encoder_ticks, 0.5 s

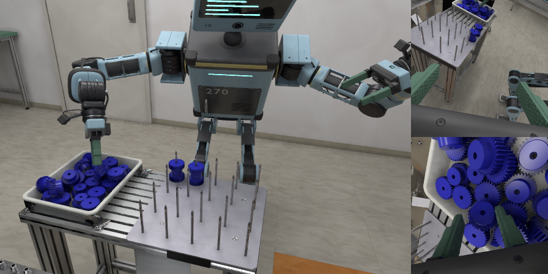R joints 110 71 -70 105 -104 64 93, 610 -383 89, 47 15 -87, -73 -49 -48, 45. L joints 88 61 -6 94 -53 102 -40, 491 356 307, 6 -87 -50, -99 -12 8, 110. Torso joints 185. Base. Camera 1338 -5 555, -89 -7 -44, -9 100 3
3303,2853,1254,3242,866,2780,3102,45,3048,2742,1983,3112,1444,3213,1589,110,185,0,0,2048

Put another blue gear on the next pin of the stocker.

3288,2845,1249,3232,852,2761,3103,45,3048,2742,1983,3112,1444,3213,1589,110,185,0,0,2048
